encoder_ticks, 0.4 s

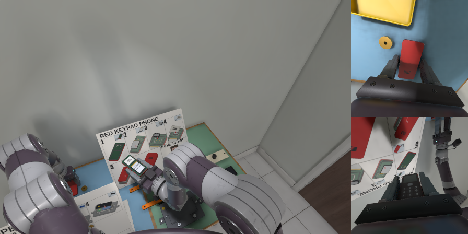R joints -43 34 60 88 -11 -92 1, 391 177 187, 59 81 0, -81 59 2, 52. L joints 45 57 22 72 -2 28 -18, 384 518 15, 0 2 -100, -43 90 2, 58. Torso joints 803. Base. Camera 24 3 831, 72 0 -69, 0 -100 0
1562,2434,2731,3047,1919,1006,2057,52,2560,2694,2294,2872,2029,2372,1843,58,803,0,0,2048

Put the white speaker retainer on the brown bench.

1562,2434,2731,3047,1919,1006,2057,42,2560,2688,2295,2877,2030,2371,1843,63,803,0,0,2048
